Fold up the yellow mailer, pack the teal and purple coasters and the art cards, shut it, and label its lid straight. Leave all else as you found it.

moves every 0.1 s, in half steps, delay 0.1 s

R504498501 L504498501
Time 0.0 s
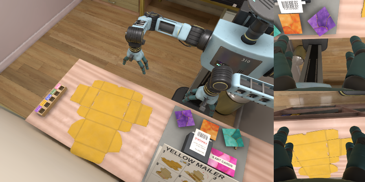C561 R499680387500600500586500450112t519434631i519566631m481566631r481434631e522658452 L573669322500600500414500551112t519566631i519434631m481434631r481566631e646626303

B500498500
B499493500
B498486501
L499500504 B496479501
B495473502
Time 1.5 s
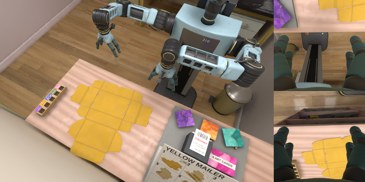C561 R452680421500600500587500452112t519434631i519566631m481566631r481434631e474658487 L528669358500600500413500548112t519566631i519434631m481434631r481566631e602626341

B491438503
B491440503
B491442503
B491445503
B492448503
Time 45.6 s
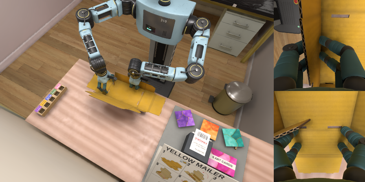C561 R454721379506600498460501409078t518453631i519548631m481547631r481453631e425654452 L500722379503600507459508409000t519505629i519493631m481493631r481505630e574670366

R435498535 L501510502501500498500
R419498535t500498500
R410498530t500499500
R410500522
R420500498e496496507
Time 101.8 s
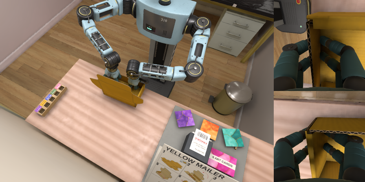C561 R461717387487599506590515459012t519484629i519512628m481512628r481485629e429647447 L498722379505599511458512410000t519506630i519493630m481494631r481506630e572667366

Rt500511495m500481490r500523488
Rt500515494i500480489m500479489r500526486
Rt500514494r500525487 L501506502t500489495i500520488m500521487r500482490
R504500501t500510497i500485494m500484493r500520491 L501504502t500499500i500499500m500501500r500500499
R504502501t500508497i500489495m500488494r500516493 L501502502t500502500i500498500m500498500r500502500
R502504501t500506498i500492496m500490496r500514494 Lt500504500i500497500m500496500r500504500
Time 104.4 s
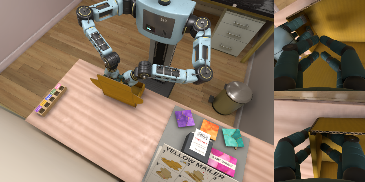C561 R460717387486599506590515459006t519486629i519509628m481508628r481487629e429647447 L477700369439577516556557440000t519507631i519493631m481494631r481509630e585674366

L444510500561446528500i500503500m500502500e495544517
L444510500548460521500r500496500e481536516
L443510504533474515500i500503499r500499500e467526514
L442508510t500496498i500507497m500506498r500495498
L441506514
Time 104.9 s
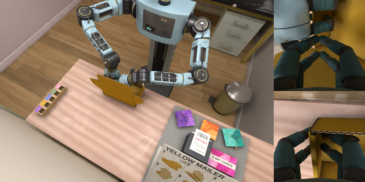C561 R460717387486599506590515459006t519486629i519509628m481508628r481487629e429647447 L465701369425563520558578477000t519506631i519493632m481494631r481508631e581681369

L440504517
Rt499503499 L446504517
L455502515
Rm500496499 L468506512r500496498
L483514508i500506498
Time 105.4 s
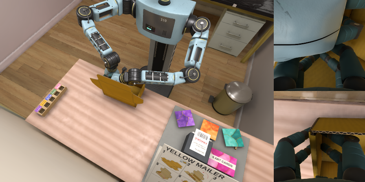C561 R460717387486599506590515459006t518486629i519509628m481509628r481487629e429647447 L454702372424562520558578478000t519506631i519494632m481495631r481508631e571680371

L495524503m500504498
R502508501 L499528502i500505497
R502510501 L502532501t500497499
R502512501 L502538501t500496498i500511495m500509496r500493497
R502512501501500498500 L500540500t500495497i500516492m500514493r500490495
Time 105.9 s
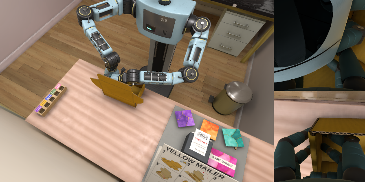C561 R460718387486599506590515459006t518486629i519509628m481509628r481487629e429647447 L454706372423561520557579478000t519501629i519490632m481493632r481504629e571682372

hold
L498530501t500498500i500519492m500516492
Ri500498500 Lr500496499
Rt500501500i500499500m500498499r500504499 Lt500501502
Rt500501500i500500499m500501500r500501500
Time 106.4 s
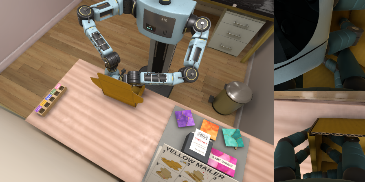C561 R460718387486599506590515458007t518486629i519509629m481509628r481487628e429647447 L454707372423561520557579479000t519495626i519487633m481490632r481499626e571683372

Rt500498500i500502500m500502500r500498500
Rt500496500i500504500m500504500r500497500
Rt500497500
hold
hold
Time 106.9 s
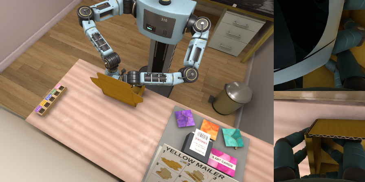C561 R461719387487599506590515459014t518482629i519513628m481513628r481483629e429648447 L454707372423561520557579479000t519495626i519487633m481490633r481499626e571683372

Rt500501500
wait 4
R496504499
R494504498
hold
Rt500499500i500504501m500505501
Rt500497501i500506502m500507502r500498502
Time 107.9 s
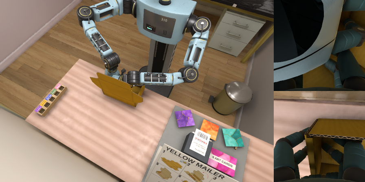C561 R460719387487599506590515459014t518483629i519513629m481513629r481483629e429648447 L454707372423561520557579479000t519495626i519487633m481490633r481499626e571683372

Ri500507502m500507502r500497502
Rt500497502r500497502
Rt500500501i500500501m500500501r500500501 Li500523490m500519491r500497499
Rt500504501i500497501m500497501r500504501 L496500501t500497498i500531484m500527485r500489494
L494470500499502498500t500492495i500538477m500534478r500482488
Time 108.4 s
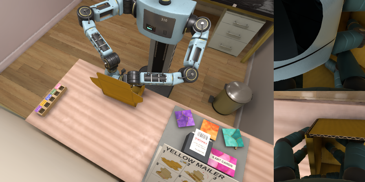C561 R460719387487599506590515459021t518481631i519518631m481519631r481481631e429648447 L454707372423561520557579479000t519495626i519487633m481490632r481499626e571683372

Rt500505500i500496500m500495500r500505500 L529456493i500538476m500535477
R499500502t501506500i500495500m500495500r500506500 L581454482t500489493i500536477r500481487e576486476
Rt501506500i500495500m500495500r500506500 L633464466e622492474
Rt500506500i500495500m500495500r500505500 L659474452
R508498500t500506500i500495500m500495500r500506500 L666482440t500497499i500525486m500524487r500490495
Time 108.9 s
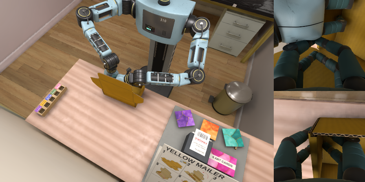C561 R460719387487599506590514459008t519489632i519513631m481513631r481488631e428648448 L469700367424562520558579478000t519498627i519490633m481492632r481499626e585681368

R509500496500502500500t500503499i500497499m500497499r500504499e506494491 L664486433t500527508i500491502m500489502r500523508
R519500489500504500500t500510495i500484493m500485493r500515493 L661488430501498490500t500552507i500454501m500453501r500553508
R529500483500508500500t500517490i500473485m500474485r500525485 L659488429501494480500t500554503i500446499m500446499r500561503
R541500478500510500500t500520488i500469480m500469481r500530480 L661488436502492469500t500541496i500455496m500456496r500546497
R546500473500512500500i500470481m500471482r500529481 L663490443503488464500
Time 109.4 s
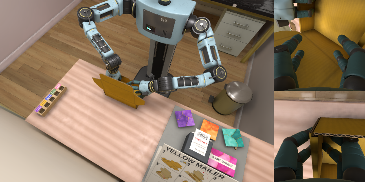C561 R464719384488599506589514456003t519492630i519511631m481511631r481492630e431647444 L500697354428567518563575480088t519550635i519445634m481445634r481546635e610676370

R546502473500512500500r500527483 L670498451502486459500t500516496r500521495
R547506469501514502500r500526483 L678506457501486457500t499523494r500524494
R554502466500514500500i500471483r500528482 L674500475500486461500t500508498r500508498
R554500468500512500500 L674498491500484461500t500501500m500499500r500501500
R553498472500512500500 L675498504500484461500t500498501r500498501
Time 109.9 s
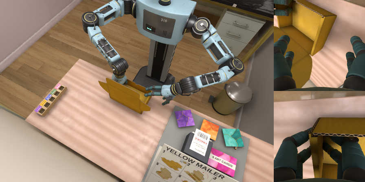C561 R474720377488599508584514448003t519491630i519511631m481511631r481492630e438649436 L534698346445583512582556488112t519566631i519436631m481436631r481566630e629667376

R551498472500512500500 L675502510498482460500
R549500471499512502500e549500463 L675504510498482460500
R547500471499512502500 L675504510498482460500t500499500r500499500
R539500477 L676504513498482460500
R529500483500506500500t500518491i500474485m500473486r500526484 L676502514495482462500
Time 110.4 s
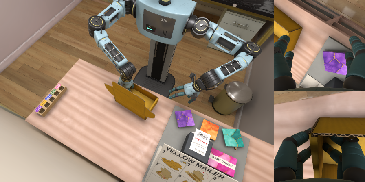C561 R484719371488599509580515442003t519491630i519511631m481511631r481492630e447649429 L568699346467594505594533498112t519564631i519436631m481436631r481564631e646653392

R517500492t500508497i500487495m500487495r500512494 L676502514495482462500e550432595
Rt500499500i500501500m500501500r500499500 L674502516495480462500
R502496501498502499500t500498500i500503500m500503500r500498500 L670504513493480463500
R500490500t500496500i500504500m500505500r500496500 L664504513493482465500
R499476502t500489500i500510500m500511500r500488500 L640502511493484469500
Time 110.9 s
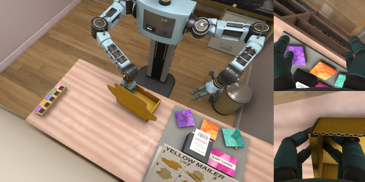C561 R486719370489599509579514440010t519488631i519514631m481515631r481489631e449650427 L603700348490599497599510510112t519564631i519436631m481436631r481564631e654640410

R499464502500500500500t500489500i500510500 L607500511496488476500
R494440507t500493500i500506500m500505500r500492500 L566500507
R487418511 L534500505498496491500
R469412523m500499500
R451424537e458460537
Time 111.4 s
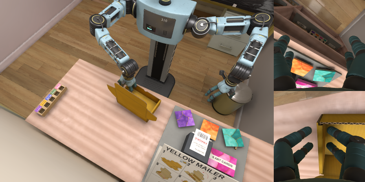C561 R484707371489599509579514440028t519478631i519522631m481523631r481478631e447645429 L617701348501600495599500515112t519564631i519436631m481436631r481564631e655635417

R428448554e438468554 L501498504
R410468568e426478570
R396484576499496496500e415490588
R390494583496488491500
R385498586495484488500
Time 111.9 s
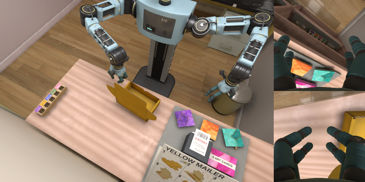C561 R467700383490599507580512442028t519478631i519522631m481522631r481478631e432640444 L617700349501600495599500515112t519564631i519436631m481436631r481564631e655635417

R385500586493482486500
R395500580493482486500
R407500571493484488500
R428500556494486490500
R448500540
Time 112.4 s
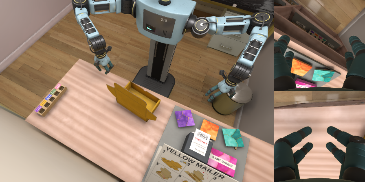C561 R448700398499600501587501451028t519478631i519522631m481522631r481478631e419644468 L617700349501600495599500515112t519564631i519436631m481436631r481564631e655635417

R469500525499494498500
hold
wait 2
R499500504
hold
hold
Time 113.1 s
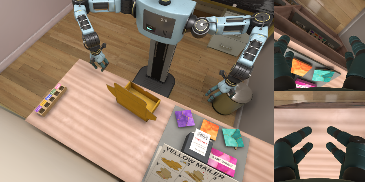C561 R444700401500600500589500453028t519478631i519522631m481522631r481478631e418645473 L617700349501600495599500515112t519564631i519436631m481436631r481564631e655635417

hold
hold
R501498504 L497498503
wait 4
B501502499
B503509496
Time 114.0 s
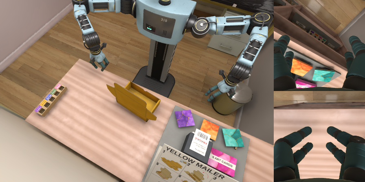C561 R444700401500600500588500453028t519478631i519522631m481522631r481478631e418645473 L617700349501600495599500515112t519564631i519436631m481436631r481564631e655635417

B507520490
B511533484
B515544478
B518553474
B520557472
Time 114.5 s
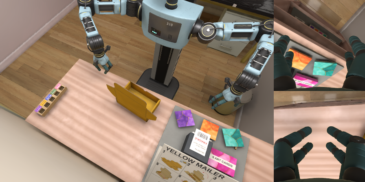C561 R453700393500600500585500448028t519478631i519522631m481522631r481478631e432645466 L622700330501600495600500509112t519564631i519436631m481436631r481564631e664635395

B521559471
B520557472
B518553474
B515545478
B512535483
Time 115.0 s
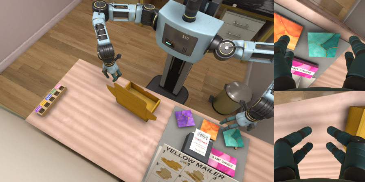C561 R466700379500600501580500440028t519478631i519522631m481522631r481478631e452645455 L628701299500600495600500499112t519564631i519436631m481436631r481564631e677635361

B508523489
hold
hold
hold
hold
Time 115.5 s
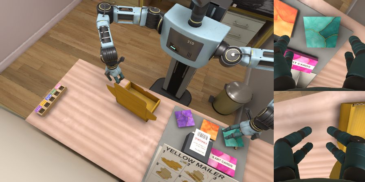C561 R468700378500600500579500438028t519478631i519522631m481522631r481478631e456645453 L628700295500600494600499497112t519564631i519436631m481436631r481564631e679635355

hold
hold
hold
hold
hold
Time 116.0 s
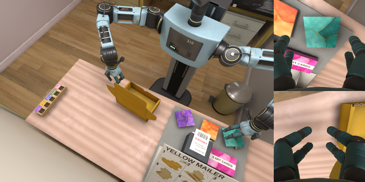C561 R468700377500600500579500438028t519478631i519522631m481522631r481478631e456645452 L629700294500600495600500497112t519564631i519436631m481436631r481564631e678635354

hold
hold
L504512501t500499500i500501500m500501500r500499500
L506526502
L508546502
L510562503
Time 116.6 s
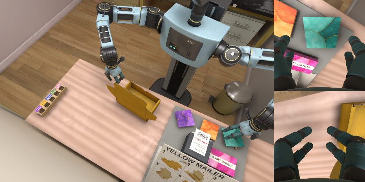C561 R468700377500600500579500438028t519478631i519522631m481522631r481478631e456645452 L629703294500600495600500497110t519563631i519437631m481437631r481563631e678635354

L510570503
L508568502
L506554502
L503538503t500495500i500505500m500505500r500495500
L501520502
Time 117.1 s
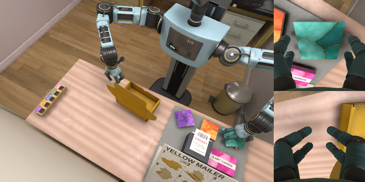C561 R468700377500600500579500438028t519478631i519522631m481522631r481478631e456645452 L631715294500600495600500497109t519563631i519437631m481437631r481563631e678636352

Lt500495500i500505500m500505500r500495500
Lt500499500i500501500m500501500r500499500
Lt500496500i500507501m500507501r500494501
Lt500498500i500502500m500502500r500498500
Lt500496501i500506501m500505501r500494501
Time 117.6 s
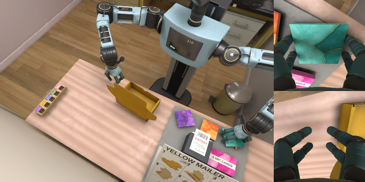C561 R468700377500600500579500438028t519478631i519522631m481522631r481478631e456645452 L631717294500600495600500497094t519555631i519445632m481445632r481555632e678636352

Lt500494501i500509501m500509501r500491501
Lt500493501i500511502m500511502r500489502
Lt500492501i500514502m500514502r500486502
Lt500492501i500514502m500514502
Lr500486501
hold
L501490502
L499476502t500492501i500514501m500514501
L499450502
L499424502
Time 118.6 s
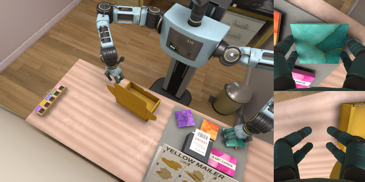C561 R468700377500600500579500438028t519478631i519522631m481522631r481478631e456645452 L631714294500600495600500497090t519553632i519447632m481447632r481553632e678636352

L497396505
L490378508
L471384515500502500500
L446406525502506501500
L413442540502514501500
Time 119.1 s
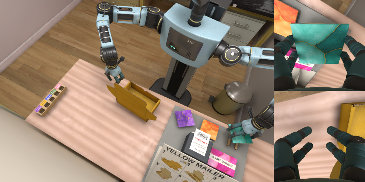C561 R468700377500600500579500438028t519478631i519522631m481522631r481478631e456645452 L627694295500600495600500496090t519553632i519447632m481447632r481553632e678634355

L386474549502522501500
L365496558500530500500
L353506563500532500500
L349508566499534502500
L346506570501534502500
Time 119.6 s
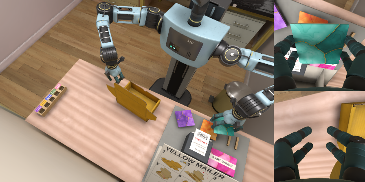C561 R468700377500600500579500438028t519478631i519522631m481522631r481478631e456645452 L602692306500600495598499478090t519553632i519447632m481447632r481553632e671644339

L344504569501534502500e373622376
L344502569501534502500e349610389
L344502569499534502500e338572407
L344502569499534502500e340528424
L344502569499534502500e344490439
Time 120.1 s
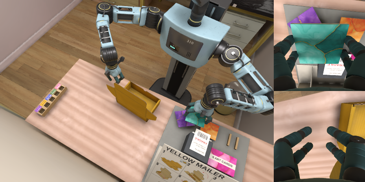C561 R468700377500600500579500438028t519478631i519522631m481522631r481478631e456645453 L571693319499600496590500456090t519553632i519447632m481447632r481553632e643663317

L346504570499534502500e347464454
L346506568499526502500e349452469
L347510566499516502500e347458485
L347514564499508502500e342470503
L347516564
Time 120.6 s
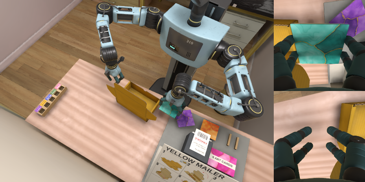C561 R468700377500600500579500438028t519478631i519522631m481522631r481478631e456645453 L540695332499600496582499442090t519553632i519447632m481447632r481553632e612657311

L345518563
L348520562
L359518557
L377516551
L408512538
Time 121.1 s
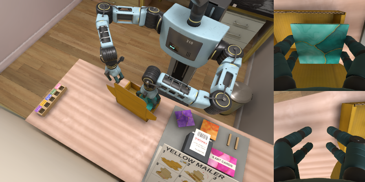C561 R468700377500600500579500438028t519478631i519522631m481522631r481478631e456645453 L510698344499600496581498442090t519553632i519447632m481447632r481553632e582656320

L435508527
L465504514
hold
L496500501
hold
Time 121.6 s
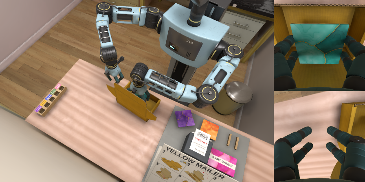C561 R468700377500600500579500438028t519478631i519522631m481522631r481478631e456645453 L502700347498600496581499442090t519553632i519447632m481447632r481553632e575656325

L502498501499500502500
hold
hold
L504510499
L506526502
L507548504
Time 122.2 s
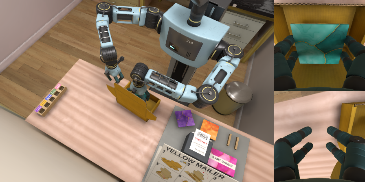C561 R468700377500600500579500438028t519478631i519522631m481522631r481478631e456645453 L502701347497600496581500442090t519553632i519447632m481447632r481553632e575657325

L509566504
L509576504
L507578504e508532500
L505568503
L505558503
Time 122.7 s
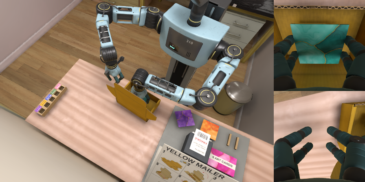C561 R468700377500600500579500438028t519478631i519522631m481522631r481478631e456645453 L503714348497600496581500442090t519553632i519447632m481447632r481553632e577663325

L504542501
L504528501t500494501i500510501m500510501r500489501
L504516501t500498501i500503501m500503501r500496501
Lt500501500i500499500m500499500r500501500
L502500501t500503500i500497500m500497500r500503500
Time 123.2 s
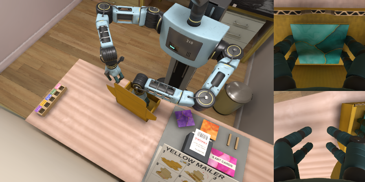C561 R468700377500600500579500438028t519478631i519522631m481522631r481478631e456645453 L503722348497600496581500442092t519554632i519446632m481446632r481554632e577666325

Lt500505500i500495500m500495500r500505500
Lt500507500i500493500m500493500r500507500
Li500492499m500495499
Li500496499r500503499
L504496501
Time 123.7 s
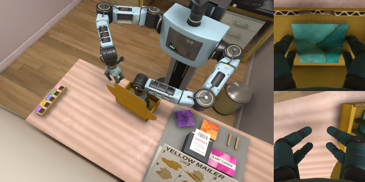C561 R468700377500600500579500438028t519478631i519522631m481522631r481478631e456645453 L503722348497600496581500442107t519562632i519439632m481439632r481562632e577666325

L504482501
L506462502m500499500
L510428503t500500499
L518400501t500501499i500498500m500498500r500502500
L537388493
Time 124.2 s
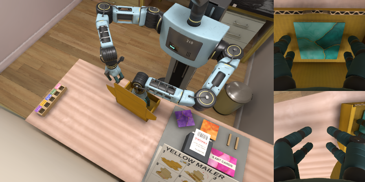C561 R468700377500600500579500438028t519478631i519522631m481522631r481478631e456645453 L503715349497600496581500442108t519562631i519438631m481438631r481562631e577662324

L560394483500498500500e539454469
L589416467500488500500t500501500e574466455
L617440456500474500500e595478450
L638462445501460498500e625492448
L652476438501450498500
